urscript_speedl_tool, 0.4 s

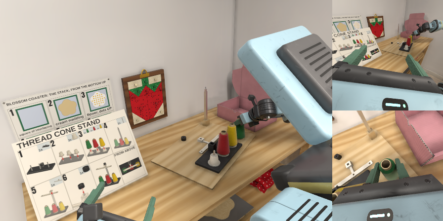R 332 541 1017, -32 65 69, 91 0 42, 42. L -118 367 380, 17 7 98, 95 27 -18, 110. Base. Camera 633, -3 40 92, 100 8 0

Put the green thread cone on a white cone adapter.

speedl(in_tool([0.006, -0.001, -0.004, 0.00, 0.00, 0.00]), a=5) # right
rq_move(180) # right
speedl(in_tool([0.000, 0.000, 0.000, 0.00, 0.00, 0.00]), a=5) # left
rq_move(0) # left
set_base([0.000, 0.000, 0.000])
